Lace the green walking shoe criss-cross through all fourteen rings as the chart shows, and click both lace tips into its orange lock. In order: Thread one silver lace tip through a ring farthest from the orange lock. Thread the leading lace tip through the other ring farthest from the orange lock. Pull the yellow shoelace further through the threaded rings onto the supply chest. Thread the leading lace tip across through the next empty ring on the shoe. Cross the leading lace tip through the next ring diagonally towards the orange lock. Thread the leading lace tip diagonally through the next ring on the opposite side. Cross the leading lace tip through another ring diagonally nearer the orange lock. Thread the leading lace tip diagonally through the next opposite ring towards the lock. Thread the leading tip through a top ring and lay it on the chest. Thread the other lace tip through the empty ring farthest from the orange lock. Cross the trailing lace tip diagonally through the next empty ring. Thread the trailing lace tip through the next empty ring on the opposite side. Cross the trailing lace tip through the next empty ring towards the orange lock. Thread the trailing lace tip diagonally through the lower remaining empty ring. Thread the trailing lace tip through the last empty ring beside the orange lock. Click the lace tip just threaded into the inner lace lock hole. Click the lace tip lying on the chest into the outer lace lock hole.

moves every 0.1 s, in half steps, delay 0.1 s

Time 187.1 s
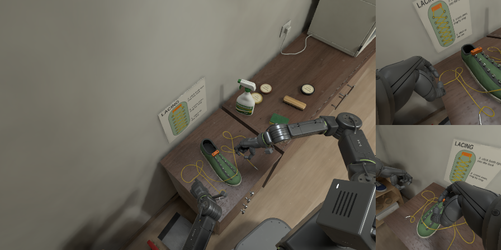C560 R530762353472586457414497551006t514526590i515553592m505536562r492534555l482533550e638738374 L485781330512594533565518426004t515473590i515448591m506464562r492466555l482467550e469742227

R427596428523462489500e393536490 L411406492519508531500
R430598431522462491500e397532483 L411416492521508532500
R434598436520466492500e405532477 L426430492518508529500
R441600443521468494500e416534473 L444448494515506522500
R451602452519472495500e428534470 L469468497510504513500
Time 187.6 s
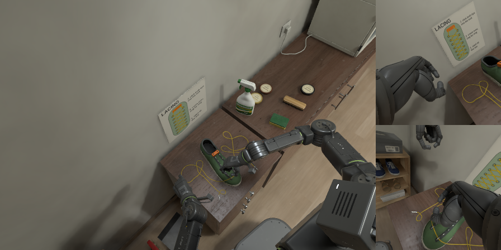C560 R515784339491594466403499524006t514526590i515553592m505536562r492534555l482533550e614747371 L466763329494589545554540426004t515473590i515448591m506464562r492466555l482467550e468730217

R461602461516474498500 L485484500
R469598471514478499500
R476598477513482499500 L502498499501500502500
R480594482511484500500 L504498499
R483594483511486500500
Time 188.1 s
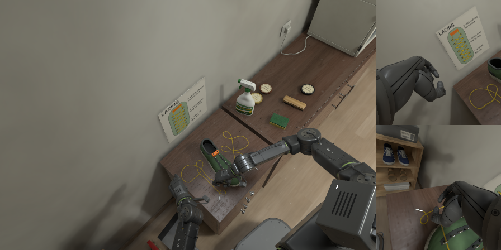C560 R508805333498597475400500508006t514526590i515553592m505536562r492534555l482533550e604754365 L464761329492588547552544427004t515473590i515448591m506464562r492466555l482467550e468729216

R486582486509488501500
R489568487506490500500
R494544491504494500500
R499522496
hold
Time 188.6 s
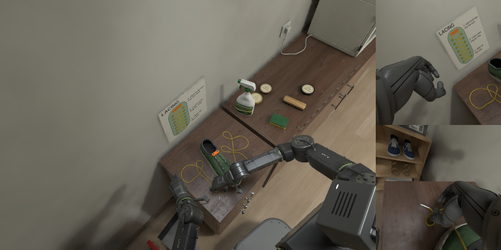C560 R505817331500598479400500501006t514526590i515553592m505536562r492534555l482533550e599759360 L464761329492588547552544427004t515473590i515448591m506464562r492466555l482467550e468729216

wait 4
L504498500
R504498500
hold
L504498500
hold
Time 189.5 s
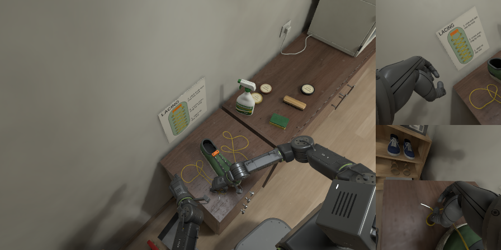C560 R505818332499598479400500502006t514526590i515553592m505536562r492534555l482533550e600759360 L464761329492588547552544427004t515473590i515448591m506464562r492466555l482467550e468729216

hold
R503508492500498500500
R503518486
R504526483
R505530485
R505528490e493508492
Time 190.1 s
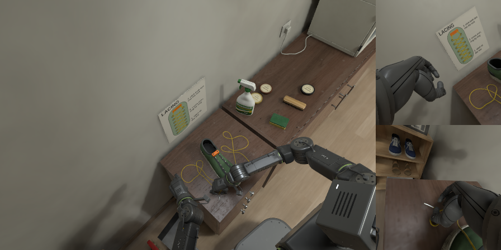C560 R505821330500598479400500501006t514526590i515553592m505536562r492534555l482533550e599761359 L464761329492588547552544427004t515473590i515448591m506464562r492466555l482467550e468729216

R503524492
R503516497
hold
hold
Rt500502500i500497500
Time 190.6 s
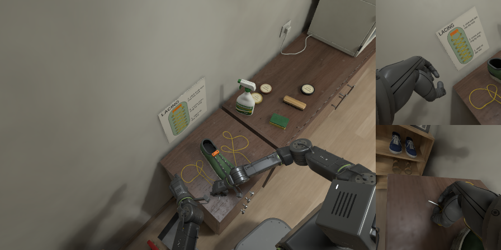C560 R506825329500598479400500501006t514526590i515553591m505536562r492534555l482533550e599761358 L464761329492588547552544427004t515473590i515448591m506464562r492466555l482467550e468729217

Rt500504500i500495500
hold
Ri501495500
Rt500502500i501495500
hold
Rt500503500i500496500
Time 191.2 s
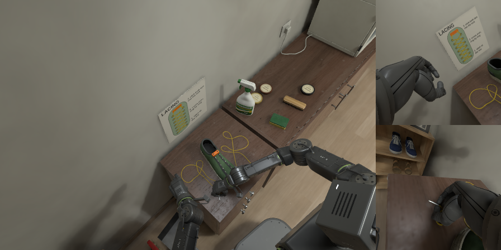C560 R506825329500598479400500501000t515530590i516546591m505536562r492534555l482533550e599761358 L464761329492588547552544427004t515473590i515448591m506464562r492466555l482467550e468729216

Ri500497500
Rt500503501
Rt500500499i500499499
Rt501503498i501496497m500500498r500500498l500500498
Rm500500497
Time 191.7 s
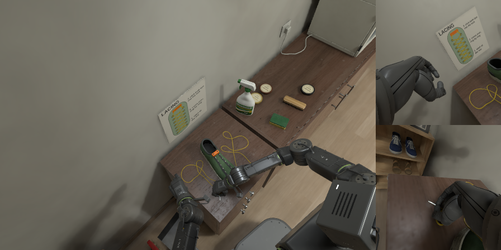C560 R506825329500598479400500501000t515531590i516544591m506536562r492534555l482533550e598761358 L464761329492588547552544427004t515473590i515448591m506464562r492466555l482467550e468729217

R502498499i501496498r500500497
R502486499t500504499m500500497l500500498
R502474499t500502499i500497499m500500497r500500498
R503460501i500498499r500500498l500500498
R503456501t500502499r500501498l500501498
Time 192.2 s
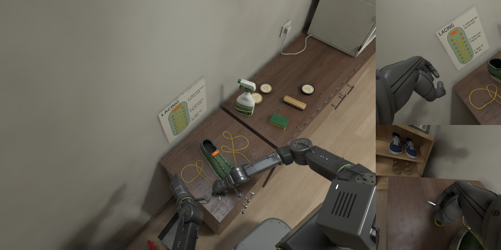C560 R506822329500598479400500501000t515532590i516543591m506536558r492534552l482533547e599761358 L464761329492588547552544427004t515473590i515448591m506464562r492466555l482467550e468729216

R503464501
hold
R502490499
hold
hold
